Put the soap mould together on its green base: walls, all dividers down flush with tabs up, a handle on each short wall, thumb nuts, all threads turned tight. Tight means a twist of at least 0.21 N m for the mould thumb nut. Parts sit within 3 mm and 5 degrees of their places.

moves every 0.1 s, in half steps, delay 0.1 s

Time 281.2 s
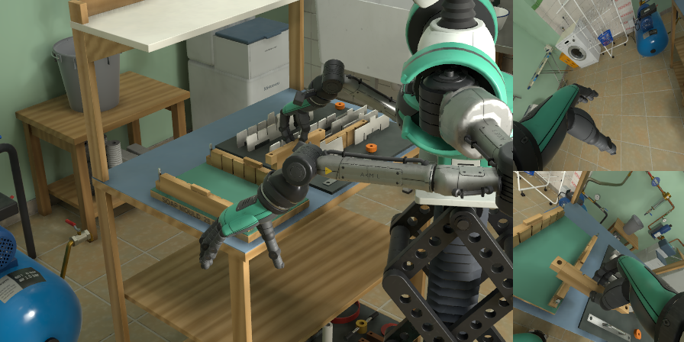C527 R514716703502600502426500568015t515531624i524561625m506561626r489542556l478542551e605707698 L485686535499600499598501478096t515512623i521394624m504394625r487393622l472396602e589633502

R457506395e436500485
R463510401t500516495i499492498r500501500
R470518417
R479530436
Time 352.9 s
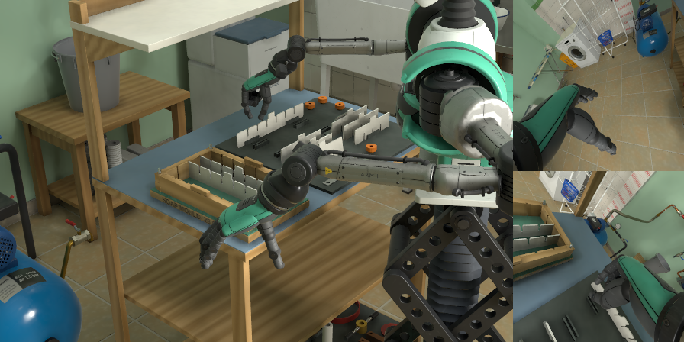C527 R491722764497600501404497526005t515532625i515561626m506543574r490540566l478539560e599669747 L485686535499600500598501478096t515512623i521394624m504394625r487393622l472396602e589633502

R526518590500540497500
R526520590500538497500
R524518589500538497500
R524520589501538496500
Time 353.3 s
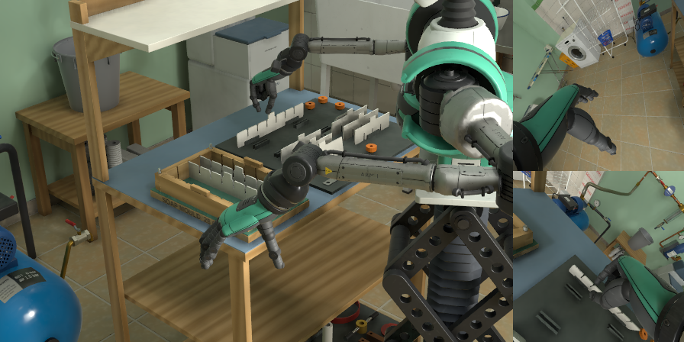C527 R497726783499600501415499552005t515532625i515561626m506543574r490540566l478539560e599669747 L485686535499600500598501478096t515512623i521394624m504394625r487393622l472396602e589633502

R523520582501538496500
R519516566500530497500
R511510545501520499500
R506504523501510499500
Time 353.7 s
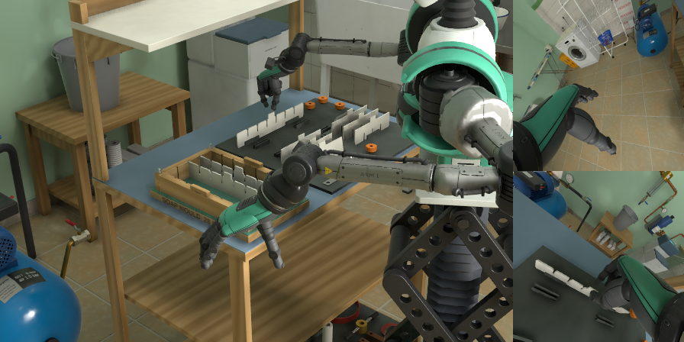C527 R501730799501600500429501571005t515532625i515561626m506543574r490540566l478539560e594671746 L485686535499600500598501478096t515512623i521394624m504394625r487393622l472396602e589633502

hold
hold
hold
R500500500
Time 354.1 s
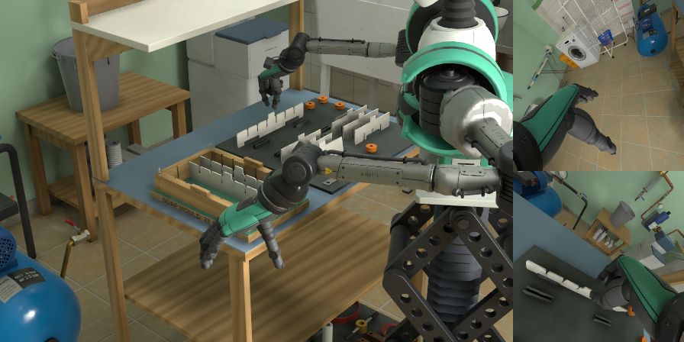C527 R502730801502600501431501573005t515532625i515561626m506543574r490540566l478539560e593671746 L485686535499600500598501478096t515512623i521394624m504394625r487393622l472396602e589633502

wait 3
R500514497501500501500
R500530497500500503500
R500538497
R499532501
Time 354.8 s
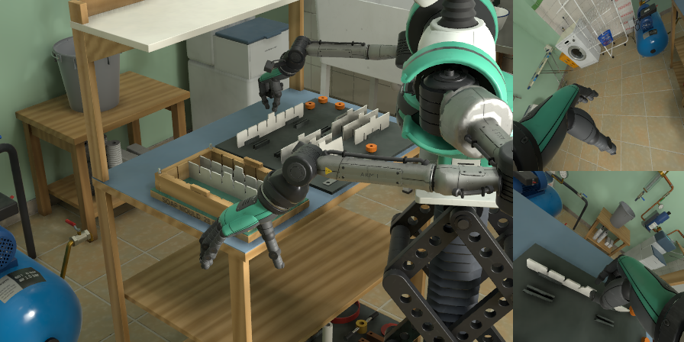C527 R501733800501600501431500573005t515532625i515561626m506543574r490540566l478539560e593672745 L485686535499600500598501478096t515512623i521394624m504394625r487393622l472396602e589633502

R499520501
hold
hold
hold
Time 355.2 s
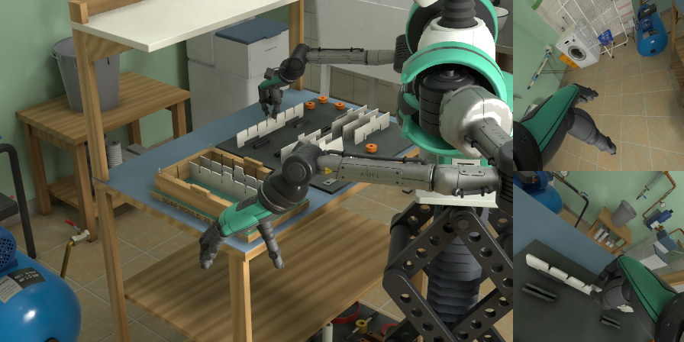C527 R501738800501600501431500573005t515532625i515561626m506543574r490540566l478539560e592674744 L485686535499600500598501478096t515512623i521394624m504394625r487393622l472396602e589633502

Rt500506500i501495500
hold
Rt500506500i501494500
Rt499506500i500495500
Rt499505500i500495500
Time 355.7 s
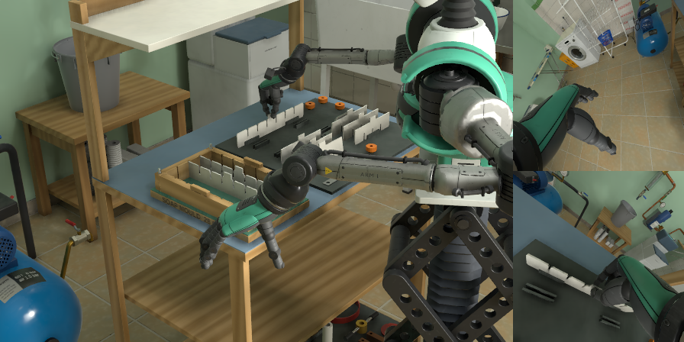C527 R501738800501600501431500573000t515538625i516556626m506543574r490540566l478539560e592674744 L485686535499600500598501478096t515512623i521394624m504394625r487393622l472396602e589633502

Rt500504498i500495498l500500499
Rt501507497i501491497m500500497r500500497l501500497
Rt501508497i501492497
R500494500t501509497i501492497m500500497r500500497l501501497
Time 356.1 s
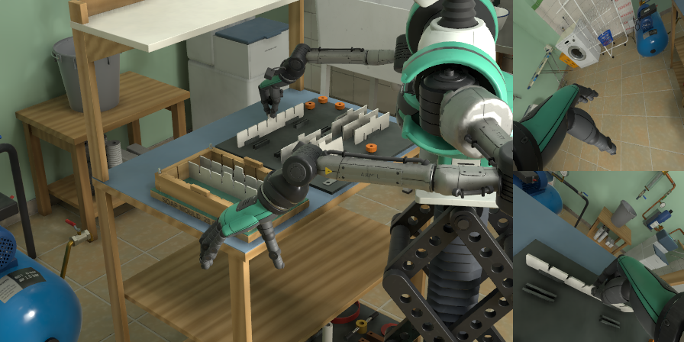C527 R501738800501600501431500573000t515540625i516554626m506543573r490540565l479539559e592674744 L485686535499600500598501478096t515512623i521394624m504394625r487393622l472396602e589633502

R501482499m500500497r500500497l501500497
R501468499m500500497l500500498
R501456499m500500497r500500497l500500498
R500454500
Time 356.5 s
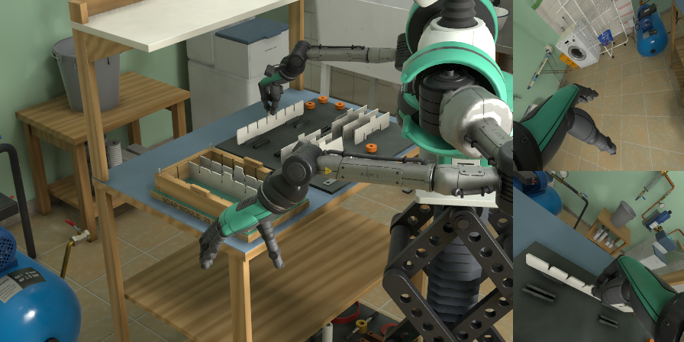C527 R502734800501600501431500573000t515540624i516554626m506543569r490540561l479539555e593673745 L485686535499600500598501478096t515512623i521394624m504394625r487393622l472396602e589633502

R500460500m500500497r500501498l500501498
R499476499
R500488500
Rm500501499r500501499l500501499
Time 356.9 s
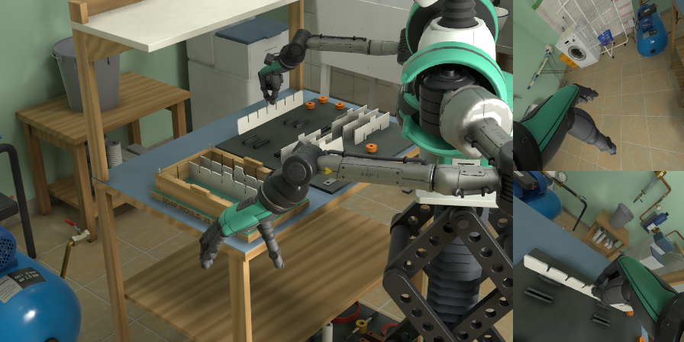C527 R501727800501600501431500573000t515540624i516554626m507544565r490541559l479540553e594670746 L485686535499600500598501478096t515512623i521394624m504394625r487393622l472396602e589633502

hold
hold
R500478500
R499456496500498500500
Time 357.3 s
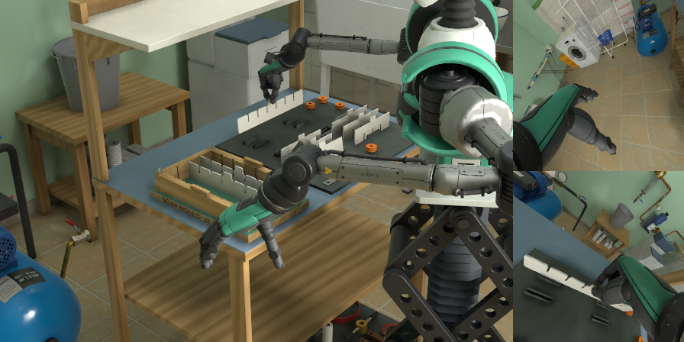C527 R501726800501600501431500573000t515540624i516554626m507544565r490542558l478541552e595670746 L485686535499600500598501478096t515512623i521394624m504394625r487393622l472396602e589633502

R496446484500492500500
R491452466500486500500
R486468449500480500500
R479486436500474500500
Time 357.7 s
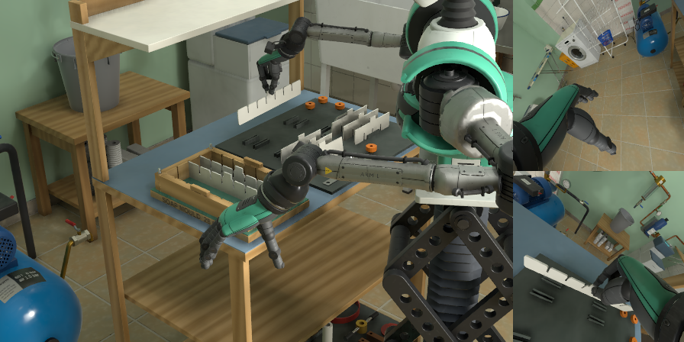C527 R500717797501600501428500569000t515540624i516554626m507545565r490542558l478541552e597667748 L485686535499600500598501478096t515512623i521394624m504394625r487393622l472396602e589633502

R474498421500466500500
R471500410501462501500e507498501
R470498405501460501500
R469500404499460501500
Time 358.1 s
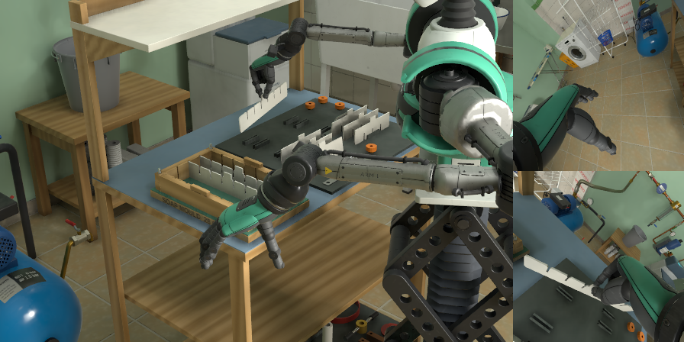C527 R495715782500600502414499551000t515540624i516554626m507545565r490542558l478541552e599666748 L485686535499600500598501478096t515512623i521394624m504394625r487393622l472396602e589633502

R469500404499460501500
R469500404499460501500
R470498405500460503500
R470500405500460503500
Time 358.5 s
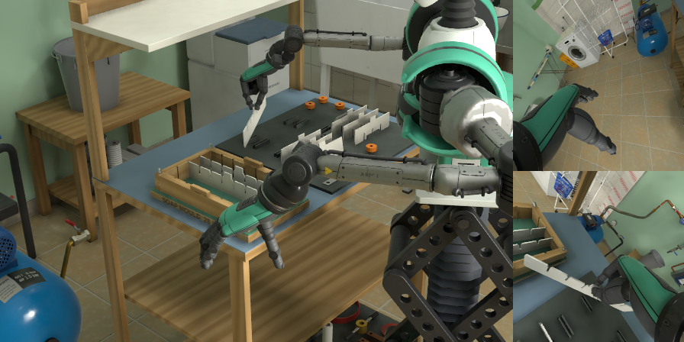C527 R489715762499600502403498525000t515540624i516554626m507545565r490542558l478541552e597668747 L485686535499600500598501478096t515512623i521394624m504394625r487393622l472396602e589633502

R470500405499460501500
R469498404499460501500
R469498404499460501500
R469498404500462503500
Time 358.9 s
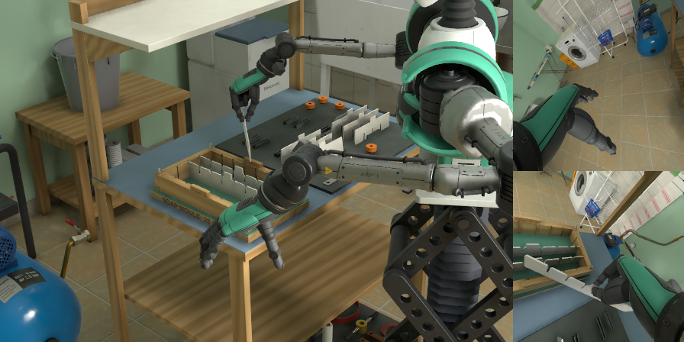C527 R482716742497600501400498496000t515540624i516554626m507545565r490542558l478541552e591672745 L485686535499600500598501478096t515512623i521394624m504394625r487393622l472396602e589633502

R469500407500462503500
R470500405499460501500
R469500407499460501500
R469498407499460501500
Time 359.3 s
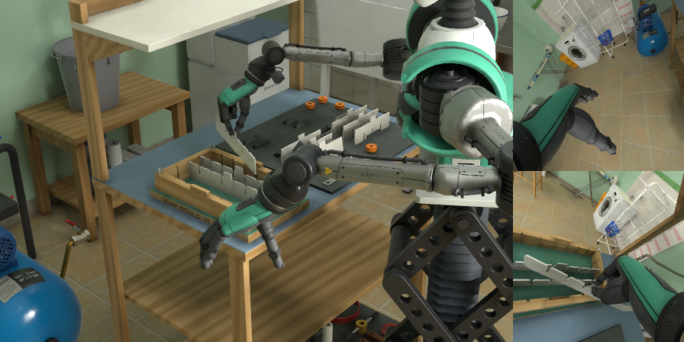C527 R476716722496600500405496469000t515540624i516554626m507545565r490542558l478541552e582676740 L485686535499600499598501478096t515512623i521394624m504394625r487393622l472396602e589633502

R469498407499462501500
R471500410500462500500
R476502422499468501500
R481506439500476503500
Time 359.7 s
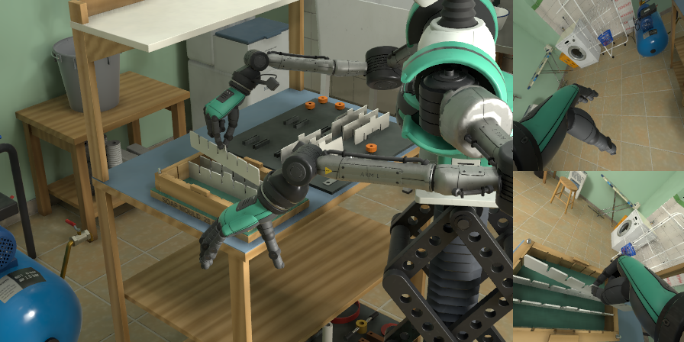C527 R469716703496600498418496443000t515540624i516554626m507545565r490542558l478541552e571679733 L485686535499600499598501478096t515512623i521394624m504394625r487393622l472396602e589633502

R487520462500484503500
R493530479500490500500
R497522492
hold
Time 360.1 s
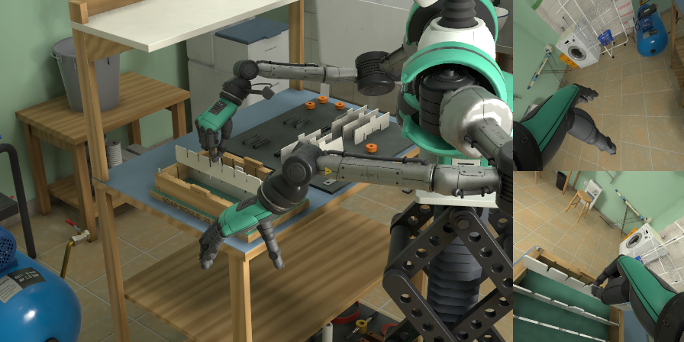C527 R466720693496600498426496433000t515540624i516554626m507545565r490542558l478541552e565680728 L485686535499600500598501478096t515512623i521394624m504394625r487393622l472396602e589633502

hold
hold
hold
hold
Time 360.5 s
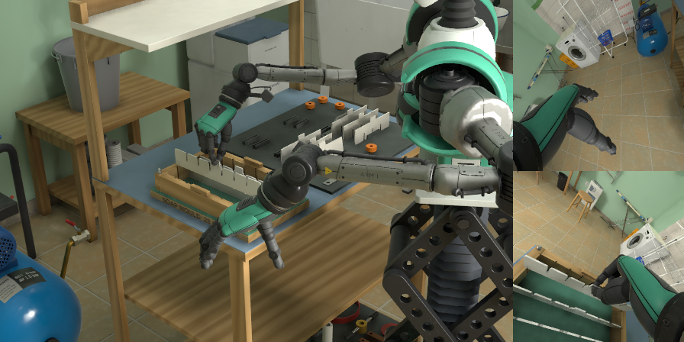C527 R466721693496600498426495433000t515540624i516554626m507545565r490542558l478541552e565681728 L485686535499600500598501478096t515512623i521394624m504394625r487393622l472396602e589633502

hold
R499500501499502501500t502508498r499501499
R497502500
R497504500499502501500
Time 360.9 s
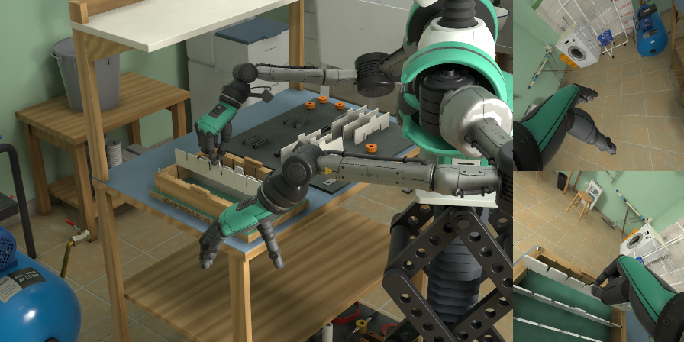C527 R466721693495600497426495433000t515540624i516554626m507545565r490542557l478541552e565681728 L485686535499600500598501478096t515512623i521394624m504394625r487393622l472396602e589633502

R497506500
R500508500
R500508500
R500508500
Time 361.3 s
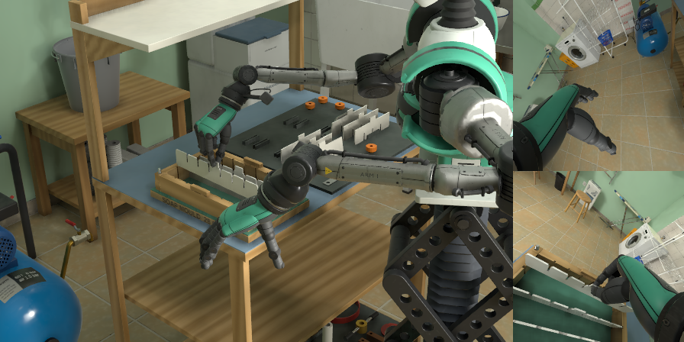C527 R465722693495600497425494434000t515540625i516554626m507545565r490542557l478541552e566681728 L485686535499600500598501478096t515512623i521394624m504394625r487393622l472396602e589633502

R500508500
R500510500
R501510499
R501510499
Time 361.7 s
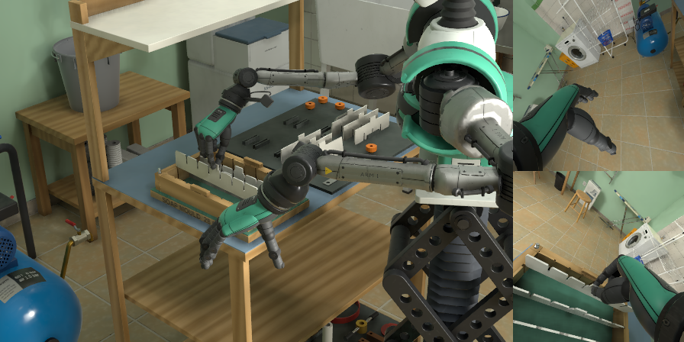C527 R465724693495600497425494434000t515540625i516554626m507545565r490542557l478541552e566682727 L485686535499600500598501478096t515512623i521394624m504394625r487393622l472396602e589633502

R500508500
hold
hold
hold
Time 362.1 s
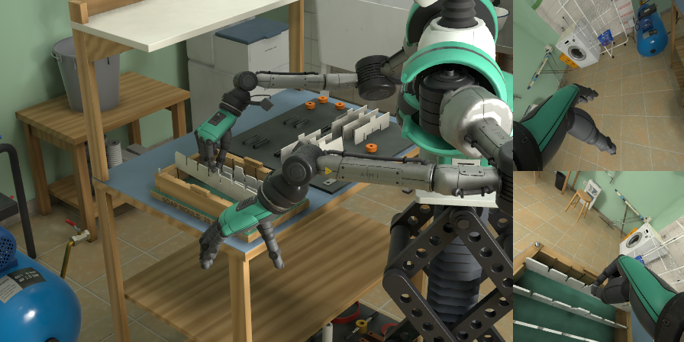C527 R465726693495600497425494434000t515540625i516554626m507545565r490542557l478541552e566682727 L485686535499600500598501478096t515512623i521394624m504394625r487393622l472396602e589633502

R501490501
R501480501
R500474500
R500478500
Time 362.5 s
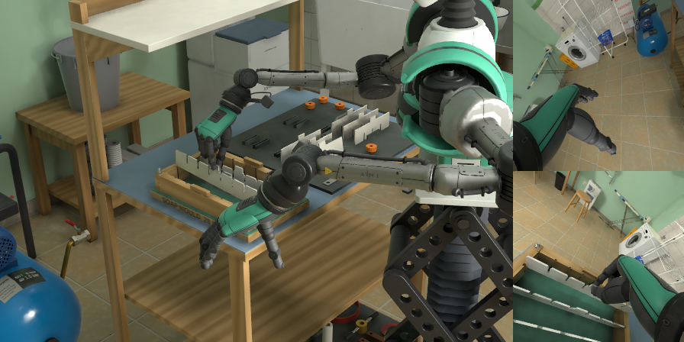C527 R465723693495600497425494434000t515540625i516554626m507545565r490542557l478541552e566682727 L485686535499600500598501478096t515512623i521394624m504394625r487393622l472396602e589633502

R500486500
hold
hold
hold
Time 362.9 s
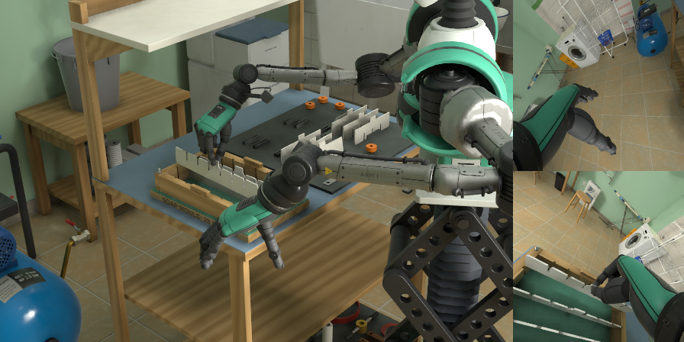C527 R465721693495600497425494434000t515540625i516554626m507545565r490542557l478541552e566681728 L485686535499600500598501478096t515512623i521394624m504394625r487393622l472396602e589633502

hold
R500500500501498499500
R499502499501494496500
R499504499
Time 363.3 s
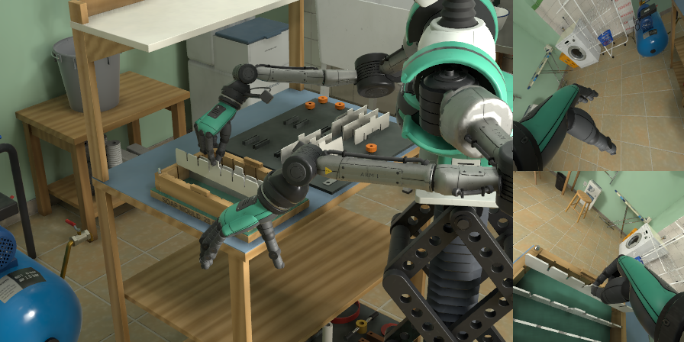C527 R465721693495600497426495433000t515540625i516554626m507545565r490542557l478541552e565681728 L485686535499600500598501478096t515512623i521394624m504394625r487393622l472396602e589633502

R500506500
R501508501
R501508501
R500508500
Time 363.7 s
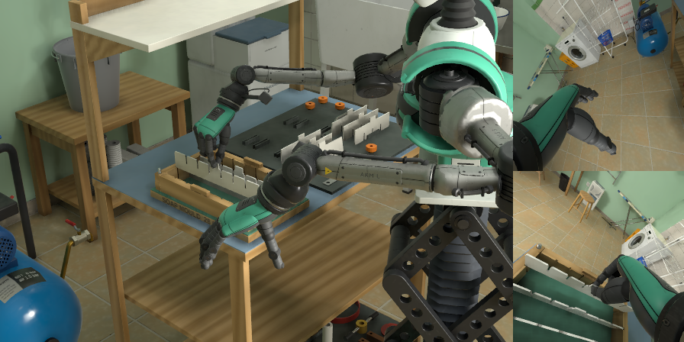C527 R465723693497600497427496432000t515540625i516554626m507545565r490542557l478541552e564681727 L485686535499600500598501478096t515512623i521394624m504394625r487393622l472396602e589633502

R500508500
R500510500
R500510500
R500510500
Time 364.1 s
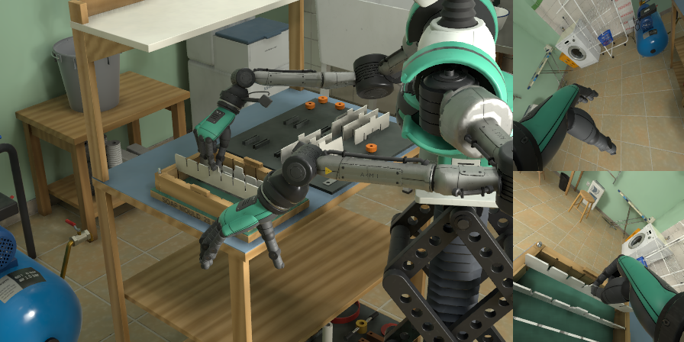C527 R465725693497600497427496432000t515540625i516554626m507545565r490542557l478541552e564681727 L485686535499600500598501478096t515512623i521394624m504394625r487393622l472396602e589633502

R500508500
hold
hold
hold
R501508499501500501500
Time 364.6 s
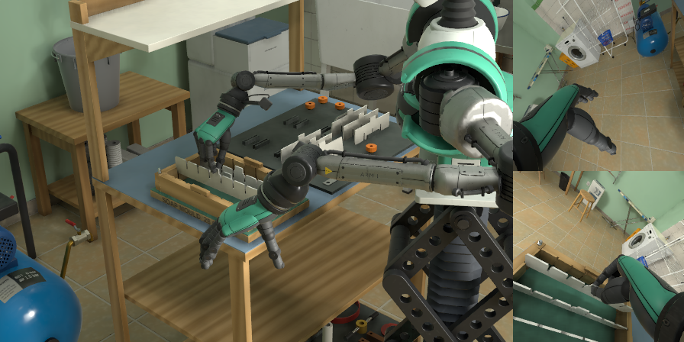C527 R465726693497600497427496432000t515540625i516554626m507545565r490542557l478541552e565682726 L485686535499600500598501478096t515512623i521394624m504394625r487393622l472396602e589633502

R503518500
R503526500501500501500
R500528500
R499528499
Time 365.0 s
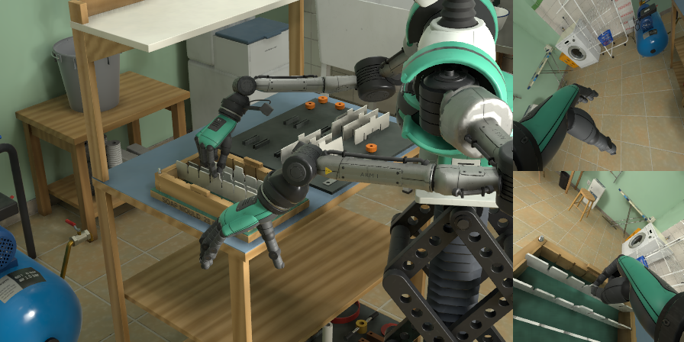C527 R466730693496600498427496432000t515540625i516554626m507545565r490542557l478541552e565683726 L485686535499600500598501478096t515512623i521394624m504394625r487393622l472396602e589633502

R500524500
R501514501
Rt501507498i501494498
Rt500502499i500498499
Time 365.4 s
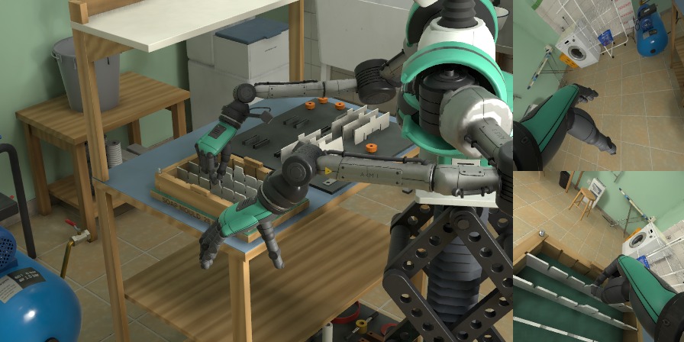C527 R466734693496600498427496432000t515540625i516554626m507545565r490542557l478541552e565684724 L485686535499600500598501478096t515512623i521394624m504394625r487393622l472396602e589633502

R500500500t500499500i500501500
Rt500498500i500501500
Rt500498500i500502500
Rt500498500i499502500
Rt500495500i499505500m500500501r500499501l500500501
Rt500494500i499505500m500501503r500498503l501498503
Rt500496500m500501504r501497504l501497503
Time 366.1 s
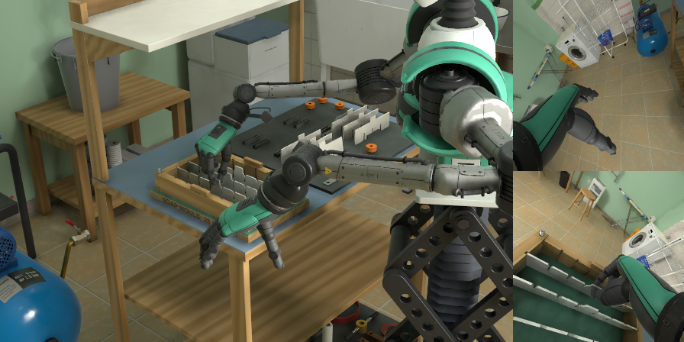C527 R466734693496600498427496432000t515536625i516557626m507545565r490542557l478541552e565684724 L485686535499600500598501478096t515512623i521394624m504394625r487393622l472396602e589633502

Rm500499506r500499506l501499505
Ri500501500
Rm500500502r500501503
Rm500500502r500500502l500500502
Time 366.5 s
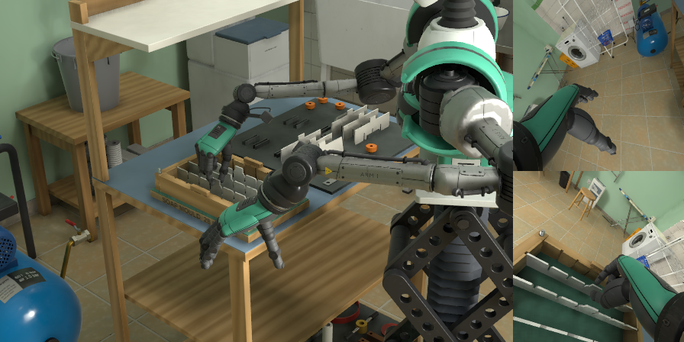C527 R466734693496600498427496432005t515532625i515561626m507544571r490540564l479539557e565684724 L485686535499600500598501478096t515512623i521394624m504394625r487393622l472396602e589633502

hold
Rr500500501
Rm500500501
hold
R500496500
R501480501500502500500
R506462506500504500500
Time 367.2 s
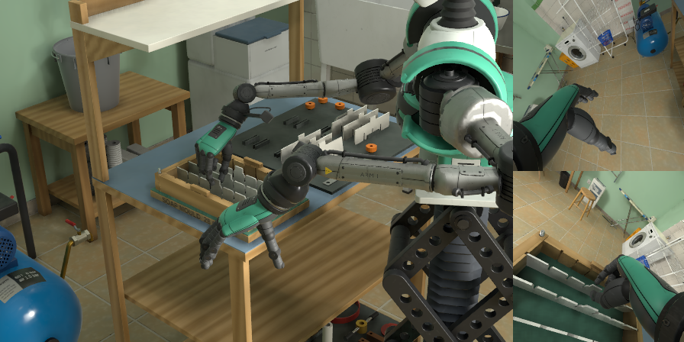C527 R466734693496600498427496432005t515532625i515561626m507544574r490540566l479539559e565684724 L485686535499600500598501478096t515512623i521394624m504394625r487393622l472396602e589633502

R517456514500510500500
R530462521500518500500
R538476530500524500500
R544486535499528499500
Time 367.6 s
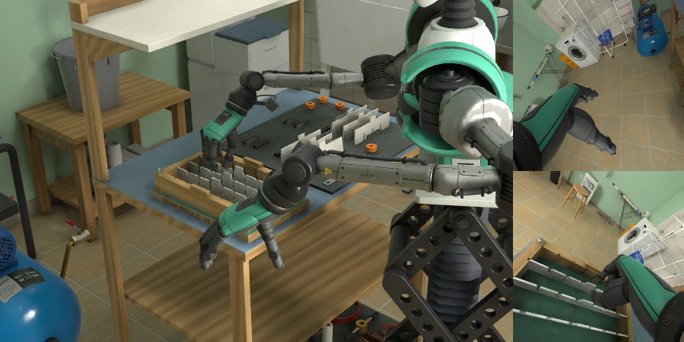C527 R470725696495600499421496439005t515532625i515561626m507544574r490540566l479539559e570683729 L485686535499600500598501478096t515512623i521394624m504394625r487393622l472396602e589633502

R551490542500532497500
R558488547500536497500
R561488549500538497500
R561490549500540497500
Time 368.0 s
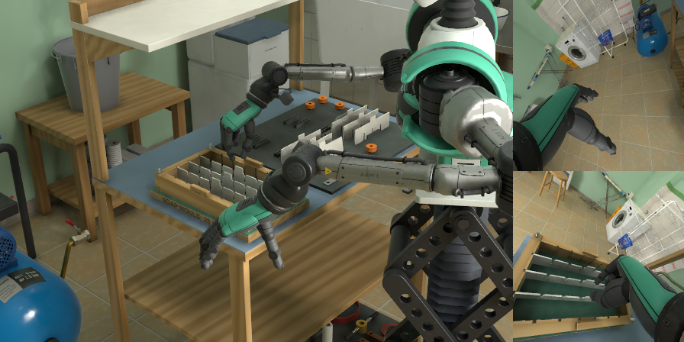C527 R481723705496600500409496460005t515532625i515561626m507544574r490540566l479539559e583681736 L485686535499600500598501478096t515512623i521394624m504394625r487393622l472396602e589633502

R560492548500540497500e569470535
R560494548500538497500e567464532
R561496549500538497500e565464525
R561498549500540497500e564462521
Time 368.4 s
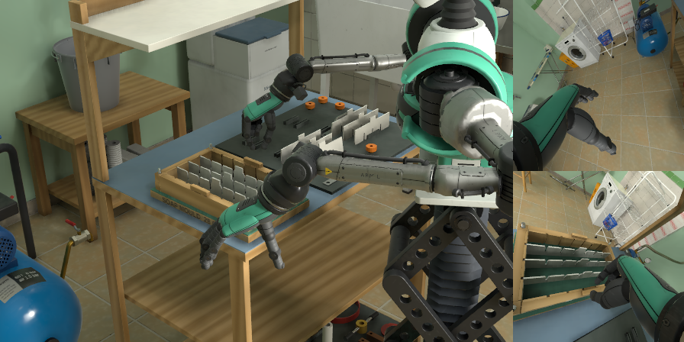C527 R493721715497600501401497487005t515532625i515561626m507544574r490540566l479539559e598676743 L485686535499600500598501478096t515512623i521394624m504394625r487393622l472396602e589633502

R560500548500540497500
R560502548499538499500
R561504549499538499500
R561508549500540497500
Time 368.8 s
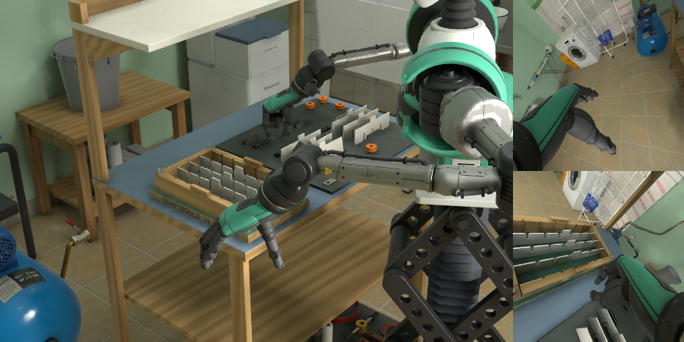C527 R506721726497600501401497515005t515532625i515561626m507544574r490540566l479539559e611667747 L485686535499600500598501478096t515512623i521394624m504394625r487393622l472396602e589633502

R558510549500540497500
R560512551500540497500
R560512551500540497500
R561514552500540497500
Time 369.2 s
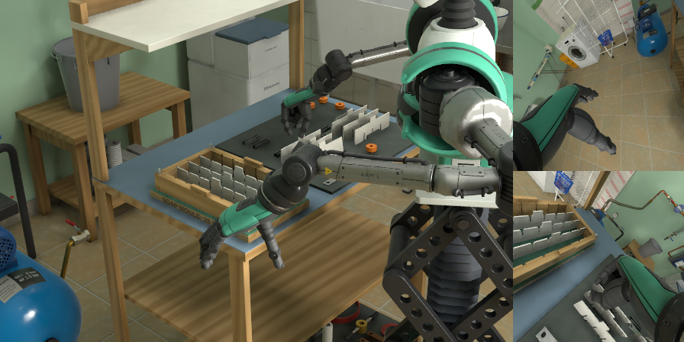C527 R518723735498600501409498542005t515532625i515561626m507544574r490540566l479539559e622662746 L485686535499600500598501478096t515512623i521394624m504394625r487393622l472396602e589633502

R562514551500540497500
R561516549500538497500
R550514541500532497500
R538516532500526497500
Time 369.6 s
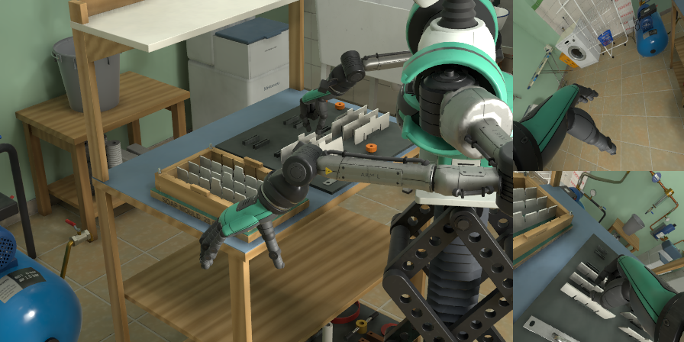C527 R530725745499600501424499564005t515532625i515561626m507544574r490540566l479539559e633668738 L485686535499600500598501478096t515512623i521394624m504394625r487393622l472396602e589633502

R527524524500518497500
R516530516500510497500
R507522507
R503508503500502500500
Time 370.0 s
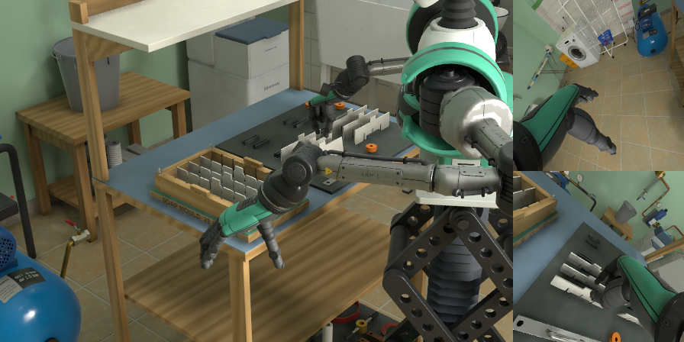C527 R535730750501600500431500572005t515532625i515561626m507544574r490540566l479539559e637670734 L485686535499600500598501478096t515512623i521394624m504394625r487393622l472396602e589633502

hold
hold
hold
R499514499
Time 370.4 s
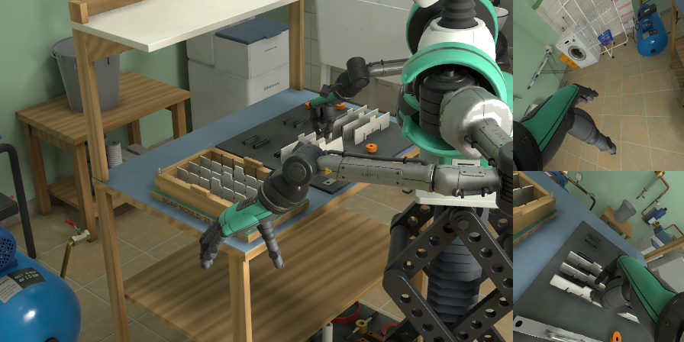C527 R535730750500600500432500573005t515532625i515561626m507544574r490540566l479539559e637671734 L485686535499600500598501478096t515512623i521394624m504394625r487393622l472396602e589633502

R497528500
R499534501e492504503
R500528500
R500516500
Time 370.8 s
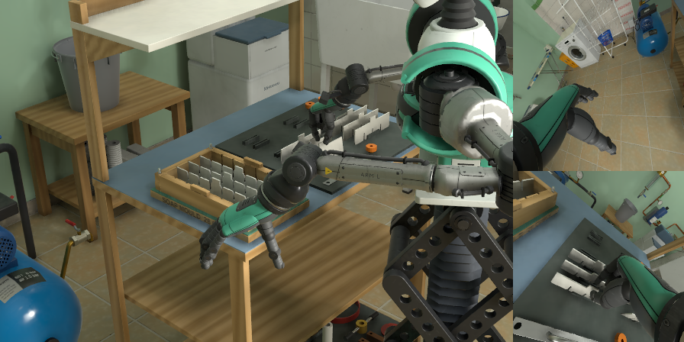C527 R535736750501600501431500573005t515532625i515561626m507544574r490540566l479539559e636672734 L485686535499600500598501478096t515512623i521394624m504394625r487393622l472396602e589633502

R500506500
hold
hold
R500500500501500499500t500504500i500496500
Rt500506500i501494500
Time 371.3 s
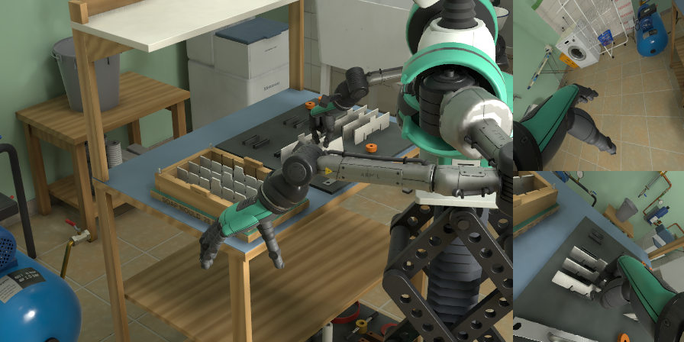C527 R535737750501600501431500573005t515532625i515561626m507544574r490540566l479539559e636672734 L485686535499600500598501478096t515512623i521394624m504394625r487393622l472396602e589633502

Rt500506500i501494500
R500498500t500506500i501494500
R500496500t500506500i501494500
R500488500t500505498i500495498
